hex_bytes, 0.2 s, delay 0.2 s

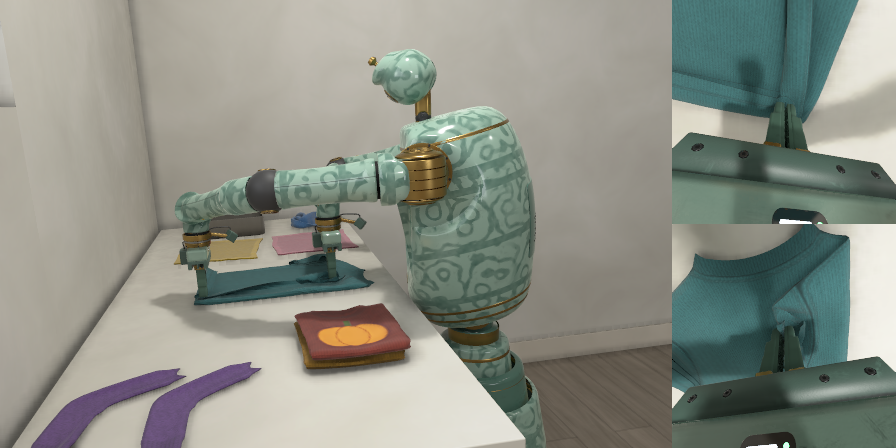R -39 456 1464, 0 100 0, 15 0 -99, 4. L -362 455 1373, -1 100 -1, 14 -1 -99, 2. Base. Camera 1282, -1 22 98, 100 6 0

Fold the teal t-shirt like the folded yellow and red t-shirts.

800800800800800800F0E800800800800800800FFF800800800
